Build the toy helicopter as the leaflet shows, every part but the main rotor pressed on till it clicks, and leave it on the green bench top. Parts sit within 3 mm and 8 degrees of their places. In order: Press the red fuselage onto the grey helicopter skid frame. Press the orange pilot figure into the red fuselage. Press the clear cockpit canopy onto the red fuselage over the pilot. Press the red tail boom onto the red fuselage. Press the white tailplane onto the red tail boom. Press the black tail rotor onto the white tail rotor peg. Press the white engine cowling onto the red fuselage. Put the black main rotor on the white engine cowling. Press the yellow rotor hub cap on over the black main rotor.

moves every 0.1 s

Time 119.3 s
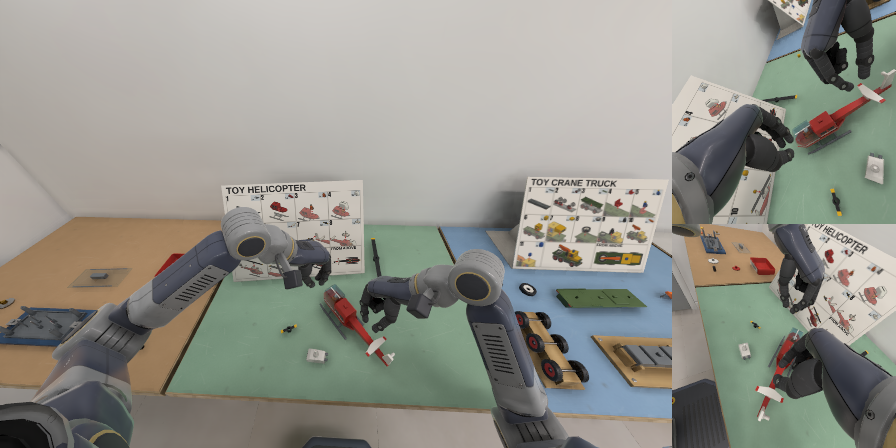C540 R516618306475594477433501574004t515533624i516560625m506544574r490541565l478539559e580628261 L484614329500600500420500440006t515464625i524443626m506442625r490460566l479461560e400599287

R484498501513487501500 L467500496
R483500500513487500500 L467501496
R483501499513487500500 L467501496
R484501499513488500500 L467500496
R484502500513488500500 L471500497e488501479
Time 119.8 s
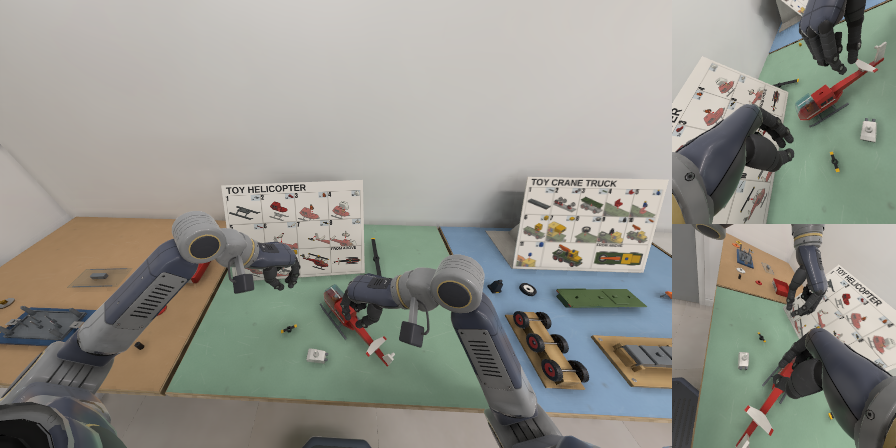C540 R507618307479598495417485553004t515533624i516560625m506544574r490541565l478539559e578629261 L466615327500600500420500440006t515464625i524443626m506442625r490460566l479461560e392603272

R484504500513487499500 L478499497
R485505500513487499500 L487499498
R485505499513487499500 L495499499
R484505499513487498500
R484506500513487498500
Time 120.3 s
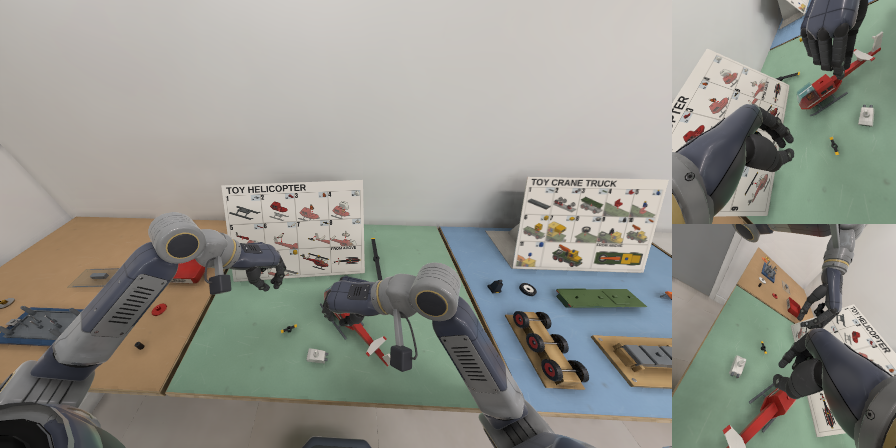C540 R498620308481597514406477526004t515533624i516560625m506544574r490541565l478539559e576629262 L459615327500600500420499440006t515464625i524443626m506442625r490460566l479461560e389603268

R484507500513487498500e500499501
R484507499513488498500e500499502
R484507499513488498500
R483508499513487498500
R482509500513488498500
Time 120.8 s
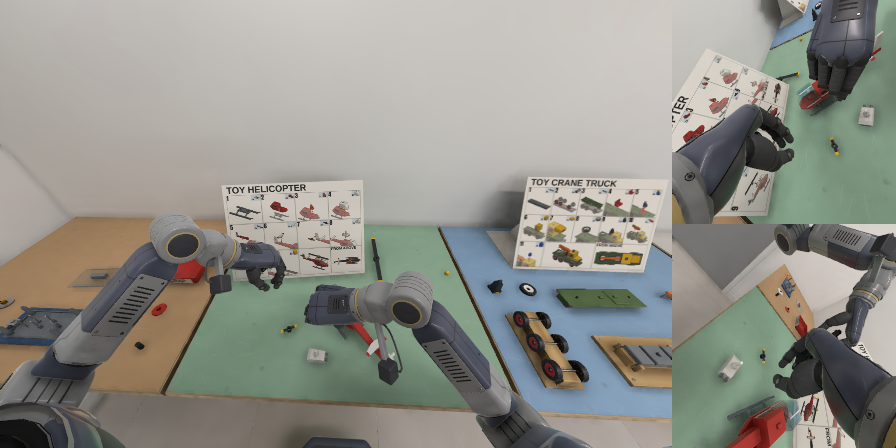C540 R489624309479592533402479496004t515533624i516560625m506544574r490541565l478539559e575629263 L459615327499600500420499440006t515464625i524443626m506442625r490460566l479461560e389603268

R482510500513488498500
R481512500514488497500
R480513500514488497500
R479514500514489497500
R477515501515489497500
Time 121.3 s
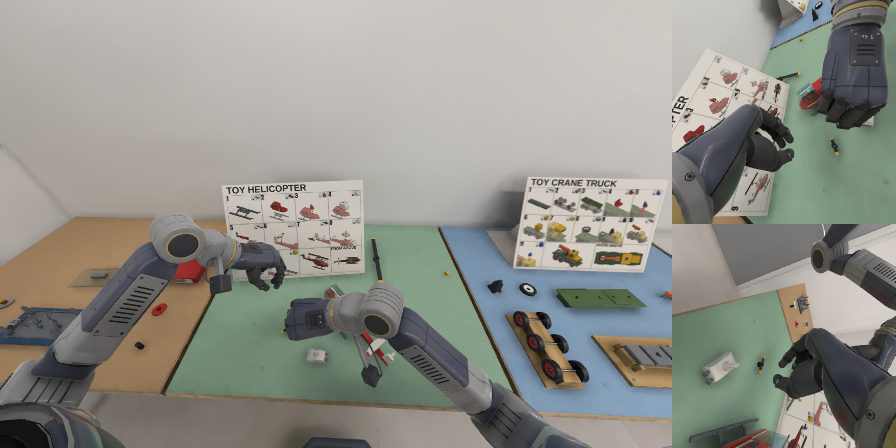C540 R477631311475583551405489470004t515533624i516560625m506544574r490541565l478539559e573629266 L459615327499600500420499440006t515464625i524443626m506442625r490460566l479461560e389603268

R478515500513491498500
R482513500510493498500
R488509500506496499500
R495504499503498500500
hold
